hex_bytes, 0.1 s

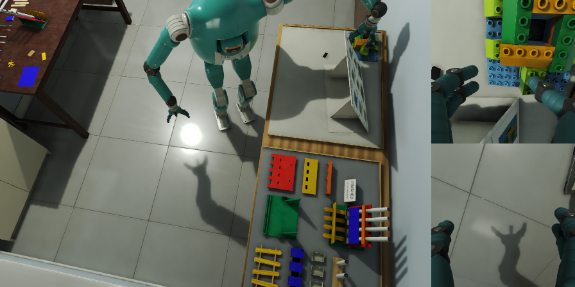R -466 1965 1084, -1 100 0, 96 1 28, 126, tips 0 -75 146, 12 74 147, -12 74 147. L 631 1440 1200, -10 100 1, 97 10 -20, 64, tips 0 41 145, 12 -40 147, -12 -40 146. Base. Camera 2304, -9 91 41, 99 10 0

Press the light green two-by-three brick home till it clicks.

8008008008008008000008008008008008008008008008007FD8078138008008007DB800800800800800800800800800800800800
